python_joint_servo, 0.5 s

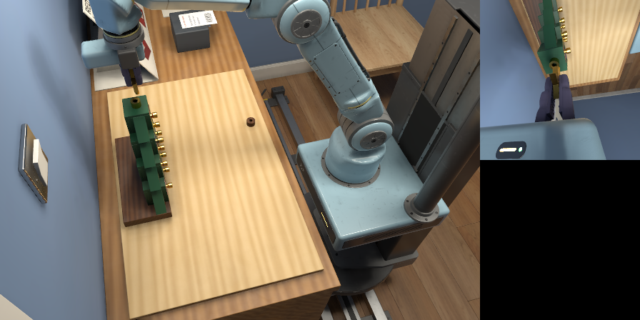R joints 5 26 3 55 -44 122 -134, 589 -31 1131, -1 -1 -100, -100 1 1, 7. Torso joints 381. Camera 552 618 1678, -16 -59 -79, -97 25 0
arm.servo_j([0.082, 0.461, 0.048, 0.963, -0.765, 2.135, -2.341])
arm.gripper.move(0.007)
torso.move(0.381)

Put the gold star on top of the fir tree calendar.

arm.servo_j([0.075, 0.485, 0.049, 0.933, -0.769, 2.140, -2.337])
arm.gripper.move(0.000)
